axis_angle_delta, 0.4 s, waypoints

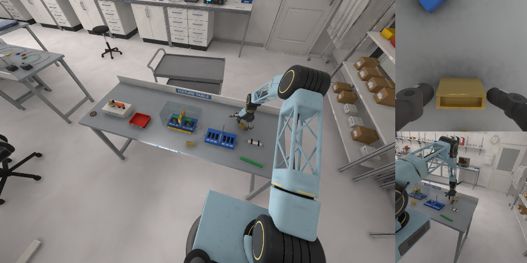R 830 108 33, 2 3 -100, 63 77 3, 67, tips 0 -47 173, 30 125 157, 0 43 174, -30 125 157. Base. Camera 10 226 963, 56 18 -81, 31 -95 0

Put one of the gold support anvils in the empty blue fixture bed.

position: 0.0 0.0 0.0; gripper: 5.3; thumb: 0.0 0.7 -1.0; index: 0.0 -0.1 0.0; middle: 0.0 -0.7 -1.2; ring: 0.0 -0.1 0.0
